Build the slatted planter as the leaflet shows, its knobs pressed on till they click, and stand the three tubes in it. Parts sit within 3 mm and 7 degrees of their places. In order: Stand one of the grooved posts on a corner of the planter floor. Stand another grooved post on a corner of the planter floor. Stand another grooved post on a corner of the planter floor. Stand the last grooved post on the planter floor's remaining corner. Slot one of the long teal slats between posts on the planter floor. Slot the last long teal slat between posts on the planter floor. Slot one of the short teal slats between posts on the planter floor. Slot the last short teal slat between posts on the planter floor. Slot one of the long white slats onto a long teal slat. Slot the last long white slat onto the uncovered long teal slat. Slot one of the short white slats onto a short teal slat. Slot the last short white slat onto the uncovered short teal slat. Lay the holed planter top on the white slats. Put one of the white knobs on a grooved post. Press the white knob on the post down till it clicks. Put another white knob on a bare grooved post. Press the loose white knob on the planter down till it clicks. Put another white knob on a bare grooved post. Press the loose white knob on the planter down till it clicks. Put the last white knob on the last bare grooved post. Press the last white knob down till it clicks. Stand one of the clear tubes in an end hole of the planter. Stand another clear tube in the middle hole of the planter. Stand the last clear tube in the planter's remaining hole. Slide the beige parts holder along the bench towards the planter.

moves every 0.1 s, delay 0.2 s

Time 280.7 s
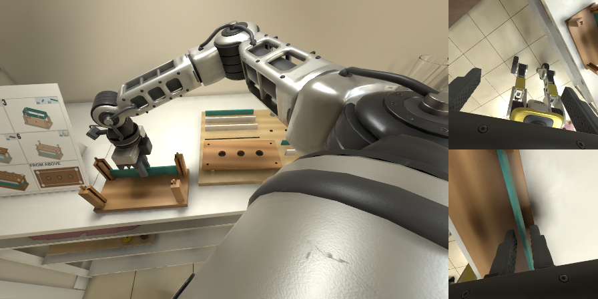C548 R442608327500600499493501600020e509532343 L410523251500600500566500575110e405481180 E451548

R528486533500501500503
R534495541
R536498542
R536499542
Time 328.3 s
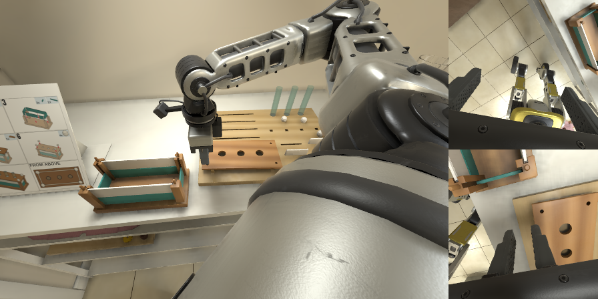C548 R493592326499600500494500600023e563526342 L410522251500600500566500575110e405481180 E451548

R552506519
R553506518
R553506518500501500500
R553507518e539513452
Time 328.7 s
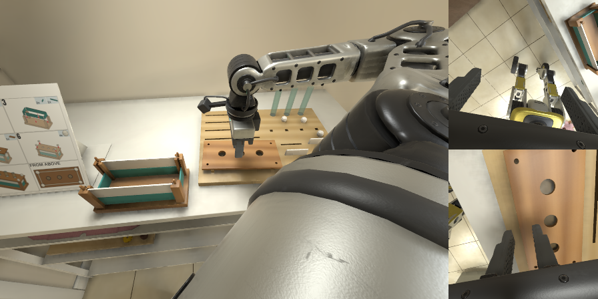C548 R518595334500600500494500600026e587532326 L410522251500600500566500575110e405481180 E451548

R553506517e531513453
R553506516e524509456
R553506516500500499503e519506460
R553506516e515503464
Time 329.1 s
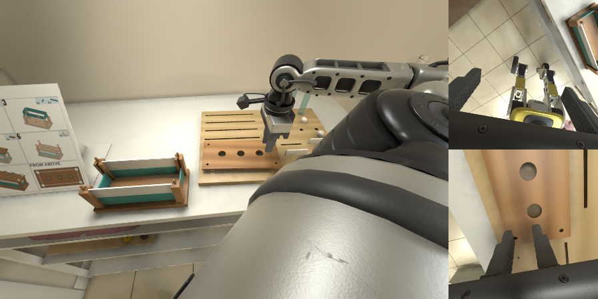C548 R541598341499600499495501600026e601537305 L410523251500600500566500575110e405481180 E451548

R550506514e511502469
R540509511
R526510507
R513507504
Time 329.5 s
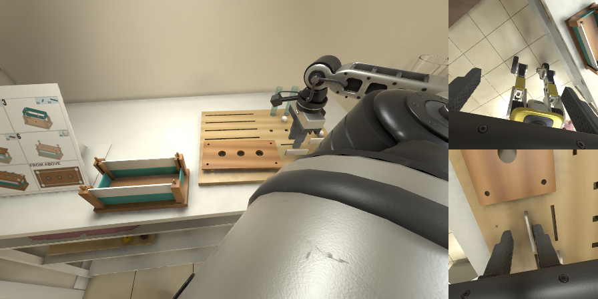C548 R560601346500600499495501600029e606538292 L410523251500600500566500575110e404481180 E451548

hold
hold
hold
hold
R499513500501501500492
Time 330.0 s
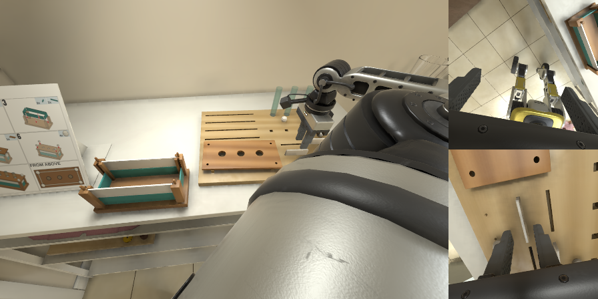C548 R562602347500600499495501600029e606538291 L410523251500600500566500575110e405481180 E451548

R499525500e498504504
R500527500e498506504
R500521500
R500512500
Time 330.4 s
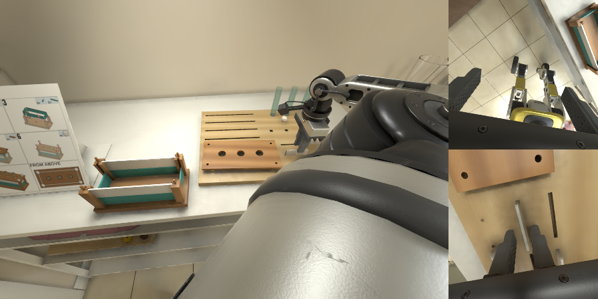C548 R562611347500600500496500600021e606539292 L410523251500600500566500575110e405481180 E451548

R500505500500500500479
hold
hold
hold
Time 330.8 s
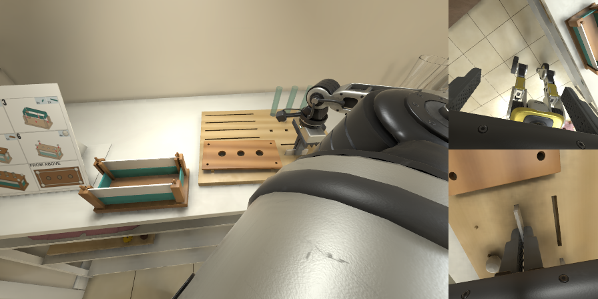C548 R562613347500600500496500600004e605539293 L410523251500600500566500575110e405481180 E451548

R500498500
R499487500
R495475499500502500500
R479469493500510500500e499500503
R461470487500519500500e495503514
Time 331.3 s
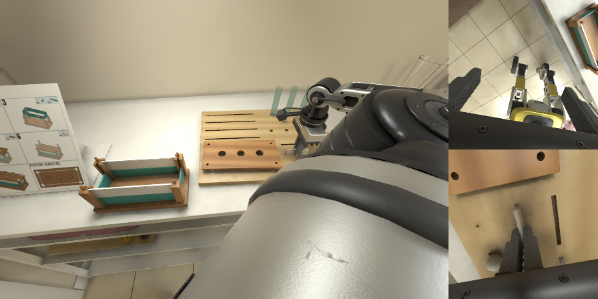C548 R561610347500600500496500600004e606538292 L410523251500600500566500575110e405481180 E451548

R448476483500525500500e489503528
R442483481499528500500e485499539
R439486480499529500500e478496548
R439487480500530500500
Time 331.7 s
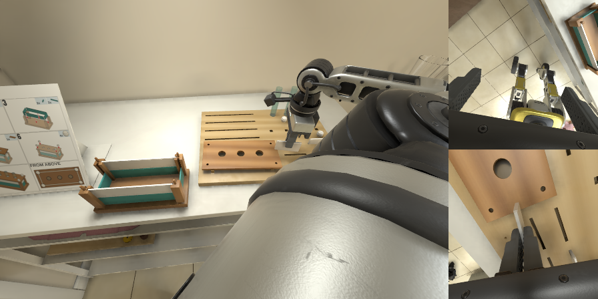C548 R544598341501600500524499597004e602539303 L410523251500600500566500575110e405481180 E451548

R439486480500530501500
R439486480500530501500
R438486480500531501500
R438486480500531501500
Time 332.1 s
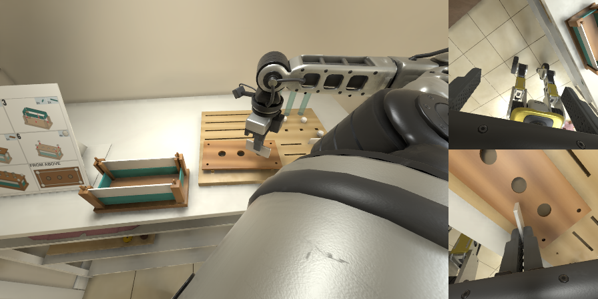C548 R518592333501600500562500578004e586533326 L410523251500600500566500575110e405481180 E451548

R438486480500530501500e430472538
R439486480499530500500e427472529
R441486481500530500500
R444489481500528501500
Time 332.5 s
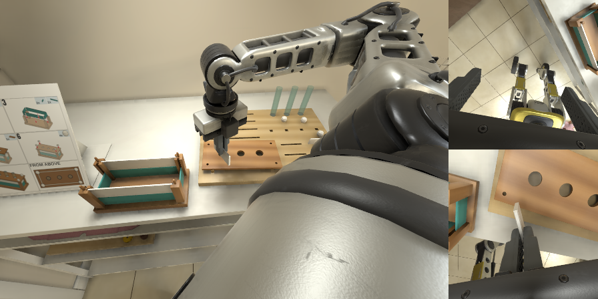C548 R489585324501600500592499539004e557521343 L410522251500600500566500575110e405481180 E451548

R457496485500521501500
R471502490500514501500
R486503496500507501500
hold
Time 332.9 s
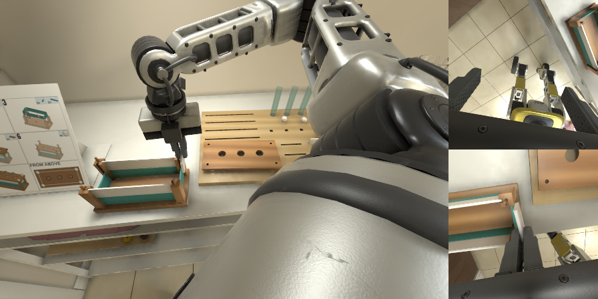C548 R471583318501600500599499511004e535516346 L410523251500600500566500575110e405481180 E451548

hold
hold
hold
hold
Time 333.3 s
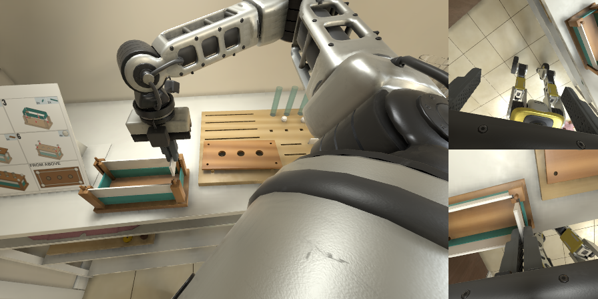C548 R469584317500600500600500507004e534516346 L410523251500600500566500575110e405481180 E451548

R500502500
R500505500
R500506500
R500506500
R500506500
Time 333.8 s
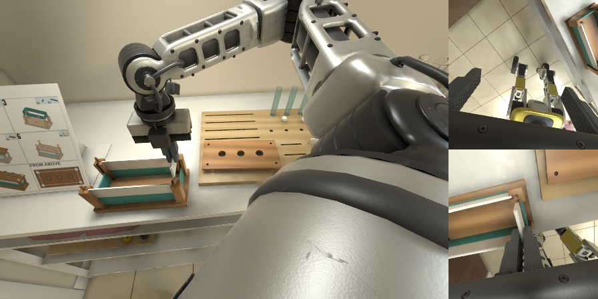C548 R469585317500600500600500507004e534517346 L410523251500600500566500575110e405481180 E451548

R500506500
R500505500
R500506500
R500506500
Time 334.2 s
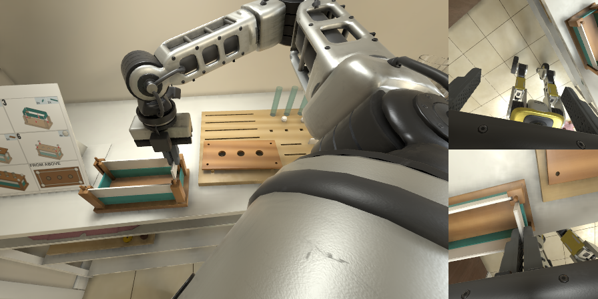C548 R469588317500600500600500507004e533518347 L410523251500600500566500575110e405481180 E451548

R500506500
R500505500
R500503500
hold
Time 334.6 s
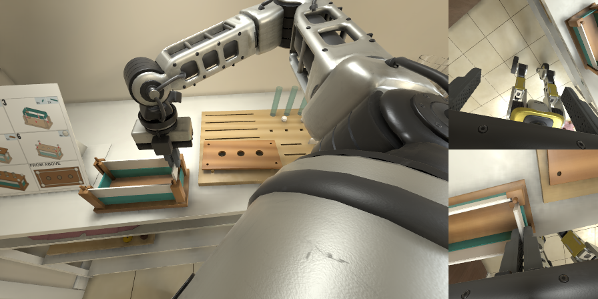C548 R469590317500600500600500507004e533519347 L410523251500600500566500575110e405481180 E451548

hold
R500510499
R500519499
R500520500e494505500
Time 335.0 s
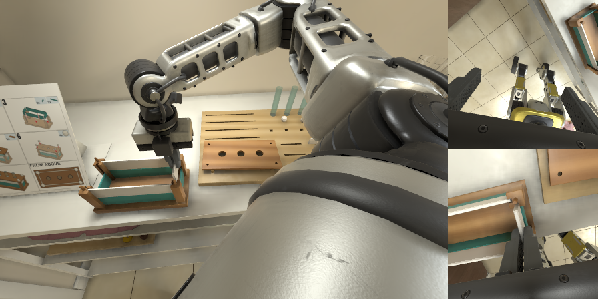C548 R469593317500600500600500507004e533520347 L410523251500600500566500575110e405481180 E451548

R500515501
R500509500
R500505500500500500516
hold
